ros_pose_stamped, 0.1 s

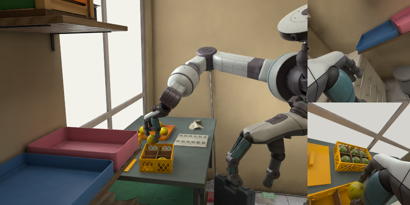R 732 -317 115, 1 -2 -100, 57 -82 3, 28, tips 22 24 153, 22 90 155, 9 55 79. L 536 489 273, 21 3 -98, -97 -13 -21, 59, tips 21 -18 154, 34 -97 155, 9 -98 155. Base. Camera 788 1089 574, -5 -98 -19, -100 5 -2
right_pose: {position: {x: 0.7316, y: -0.3165, z: 0.1151}, orientation: {x: 0.954, y: 0.299, z: 0.002, w: 0.013}}
right_gripper: {position: 0.0280}
right_thumb: {thumb_x: 0.0217, thumb_y: 0.0240, thumb_z: 0.1533}
right_index: {index_x: 0.0222, index_y: 0.0901, index_z: 0.1547}
right_middle: {middle_x: 0.0091, middle_y: 0.0547, middle_z: 0.0788}
left_pose: {position: {x: 0.5362, y: 0.4888, z: 0.2727}, orientation: {x: -0.748, y: 0.655, z: -0.067, w: 0.081}}
left_gripper: {position: 0.0594}
left_thumb: {thumb_x: 0.0208, thumb_y: -0.0179, thumb_z: 0.1535}
left_index: {index_x: 0.0339, index_y: -0.0974, index_z: 0.1545}
left_middle: {middle_x: 0.0091, middle_y: -0.0981, middle_z: 0.1546}
base: {forward: 0.0000, left: 0.0000, turn_left: 0.000}

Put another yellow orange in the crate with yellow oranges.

right_pose: {position: {x: 0.7315, y: -0.3144, z: 0.1015}, orientation: {x: 0.953, y: 0.301, z: 0.002, w: 0.013}}
right_gripper: {position: 0.0137}
right_thumb: {thumb_x: 0.0217, thumb_y: 0.0345, thumb_z: 0.1513}
right_index: {index_x: 0.0232, index_y: 0.0806, index_z: 0.1527}
right_middle: {middle_x: 0.0091, middle_y: 0.0557, middle_z: 0.0788}
left_pose: {position: {x: 0.5361, y: 0.4887, z: 0.2728}, orientation: {x: -0.748, y: 0.655, z: -0.067, w: 0.081}}
left_gripper: {position: 0.0598}
left_thumb: {thumb_x: 0.0208, thumb_y: -0.0180, thumb_z: 0.1536}
left_index: {index_x: 0.0339, index_y: -0.0984, index_z: 0.1545}
